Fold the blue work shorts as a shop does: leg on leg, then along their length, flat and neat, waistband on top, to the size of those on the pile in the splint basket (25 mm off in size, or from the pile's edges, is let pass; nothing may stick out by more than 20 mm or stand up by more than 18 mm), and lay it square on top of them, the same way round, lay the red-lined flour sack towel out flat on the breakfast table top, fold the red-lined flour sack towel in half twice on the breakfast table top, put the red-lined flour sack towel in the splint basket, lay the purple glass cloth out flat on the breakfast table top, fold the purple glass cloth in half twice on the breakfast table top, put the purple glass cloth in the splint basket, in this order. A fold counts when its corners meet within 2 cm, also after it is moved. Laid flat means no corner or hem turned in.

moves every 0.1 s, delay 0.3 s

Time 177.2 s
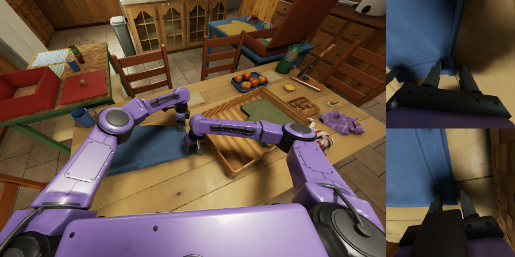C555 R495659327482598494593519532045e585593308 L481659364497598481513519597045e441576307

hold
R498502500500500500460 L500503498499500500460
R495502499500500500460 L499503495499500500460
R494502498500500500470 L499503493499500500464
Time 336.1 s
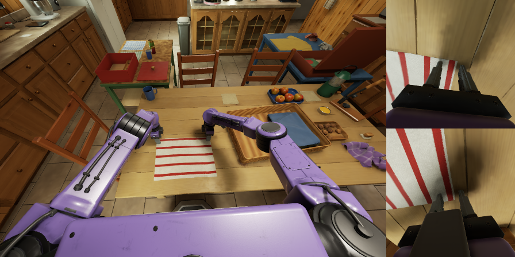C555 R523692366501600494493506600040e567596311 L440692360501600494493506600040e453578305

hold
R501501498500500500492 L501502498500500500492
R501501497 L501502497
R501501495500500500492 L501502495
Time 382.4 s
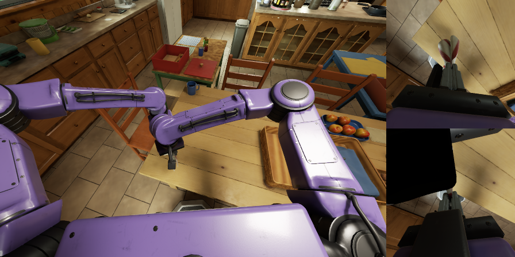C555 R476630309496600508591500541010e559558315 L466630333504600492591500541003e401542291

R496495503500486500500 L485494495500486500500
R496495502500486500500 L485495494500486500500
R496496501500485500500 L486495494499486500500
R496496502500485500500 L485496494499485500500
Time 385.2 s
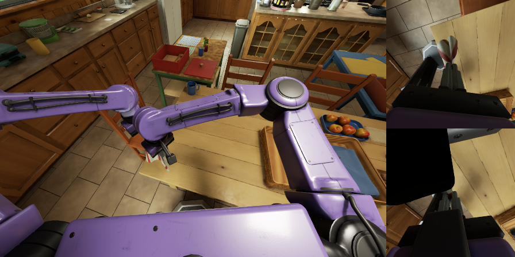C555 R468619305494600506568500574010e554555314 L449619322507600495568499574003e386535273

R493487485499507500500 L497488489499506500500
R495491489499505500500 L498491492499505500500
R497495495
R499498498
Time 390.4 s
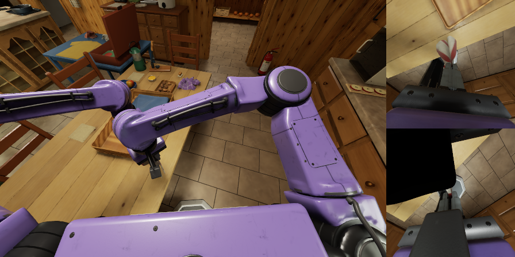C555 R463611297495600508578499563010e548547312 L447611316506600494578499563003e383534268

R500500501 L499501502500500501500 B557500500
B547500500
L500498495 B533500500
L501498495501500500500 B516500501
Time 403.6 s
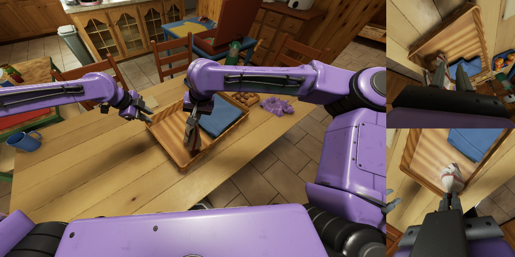C555 R499599333489598517599513493009e587543305 L452606341536590524500474597028e381533264

R502465511505517503500e497480490 L493496500498493480500
R503465512505517503500e496481490 L493496501498493480500
R505465512505518503500e496481489 L494495502497493480500
R505465513505518504500 L495496503497494481500
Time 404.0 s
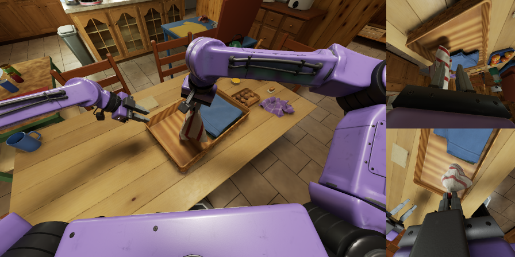C555 R499585336489596526594519470009e587536302 L449604340557578525485480597028e373544258

R506465514505517503500 L495496504497494480500
R506466516505517503500 L495496505498494480500
R507467516505517503497e493484490 L495496505498493481500
R506473513505514503497e495489493 L496496505498494485500
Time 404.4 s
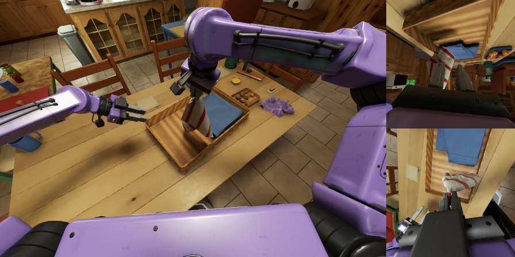C555 R500574340491594533586524455009e585529298 L447603341570565528474487596028e368554252

R505480509504510502500 L497497504499496489500
R503489505 L499498502499498494500
hold
R500499501500501500500
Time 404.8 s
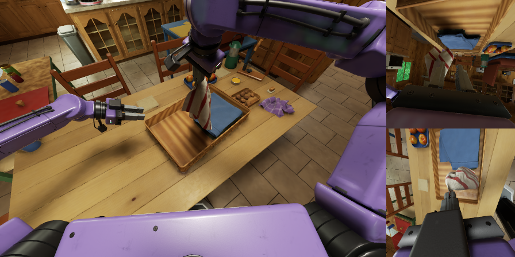C555 R503561346496591540572531438003e583524295 L445602343582547533464497593028e367560249

R500500500
hold
hold
hold
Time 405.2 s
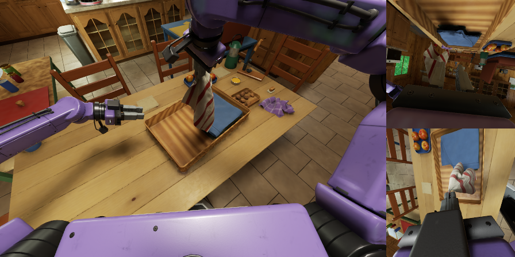C555 R503559347497591542569532436003e582522294 L444601343584543534462500593028e366561249

hold
hold
hold
hold
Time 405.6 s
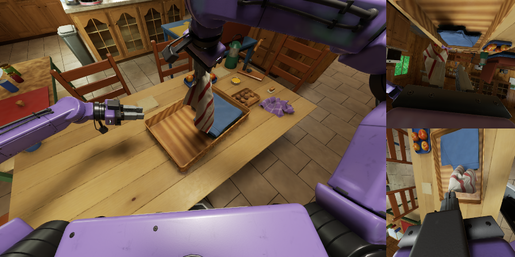C555 R503559347497591542569532435003e582522294 L445601343584543534463500593028e366561249

hold
hold
hold
hold
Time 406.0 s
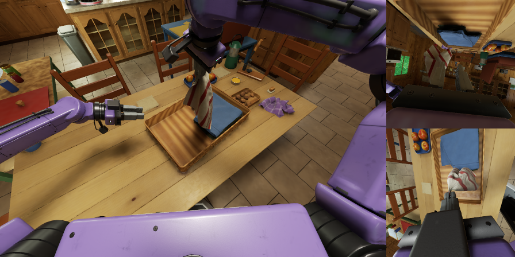C555 R503559347497591542569532435003e582522294 L445601343584543534463500593028e366561249

hold
B496500496
B485500483
B469501466
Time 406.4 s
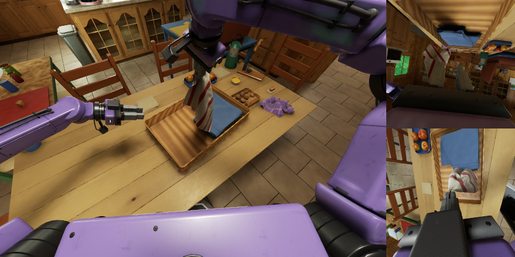C555 R503559347497591542569532435003e582522294 L445601343584543534463500593028e366561249

R503498495 L502498497 B457502452
L504496495501500500500 B456502452
B467501465
hold
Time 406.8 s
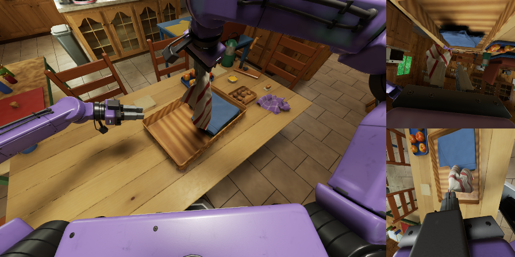C556 R503559347497591541569531435003e583522292 L445602343584543534463501593028e367561247

R494504508 L495505506 B496500505
B499500521
B495500534
R500496495 L500497495 B493500546
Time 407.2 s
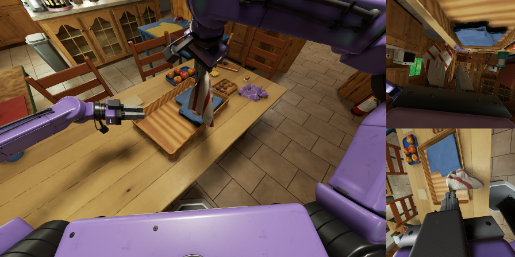C555 R503558348496590543569534436003e581523296 L444600344584543534463499593028e365561252

R500496493 L500496493 B491500557
L498499497 B489499568
R498502503500500500500 B488499575
R498501502 B487499580
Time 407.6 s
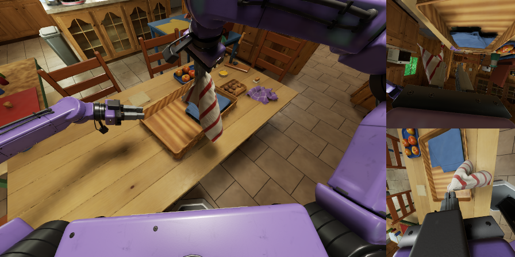C555 R503559347497591542569532435003e582522293 L445601343584543534463500593028e366561248

B488499582
L500498498500499500500 B487499583
B487499582
R501500501500499500500 B487499578
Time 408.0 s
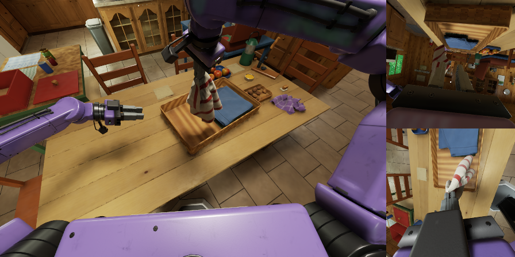C555 R503559347497591542569532435003e582522293 L444602343584542534463500593028e366562248

L501500500 B489499572
B490499563
B492500553
R502500500 B493500542
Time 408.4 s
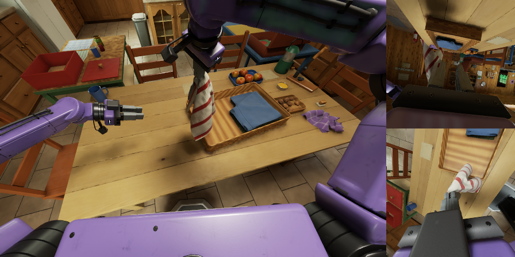C555 R503559347497591542569533435003e580522295 L444601343584542534462500592028e365562244

L502500501 B495500529
L502500501500501500500 B497500516
R502500500 L503500501
hold
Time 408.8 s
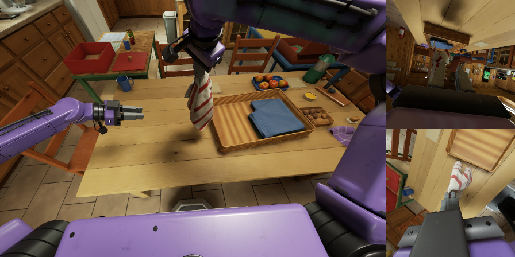C555 R503559347497591542569532436003e582522294 L444601343584542535462500592028e366562248

hold
hold
hold
hold
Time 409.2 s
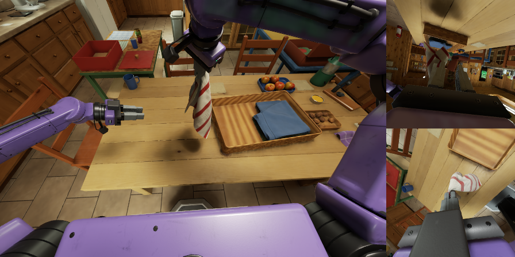C555 R503559347497591542569533436003e582522294 L445601343584542534463500593028e366562249

hold
hold
hold
hold
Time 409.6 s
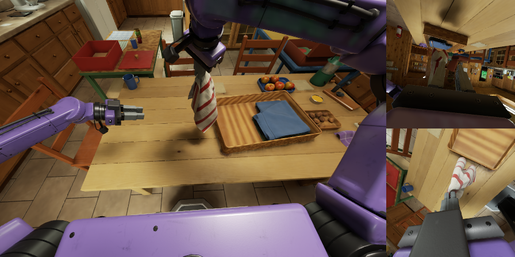C555 R503559347497591542569532436003e582522294 L445601343584542534463500593028e366562249

hold
hold
hold
hold
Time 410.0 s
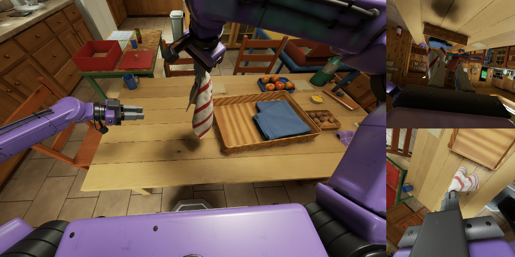C555 R503559347497591542569532436003e582522294 L445601343584542534463500593028e366562249

hold
hold
hold
hold
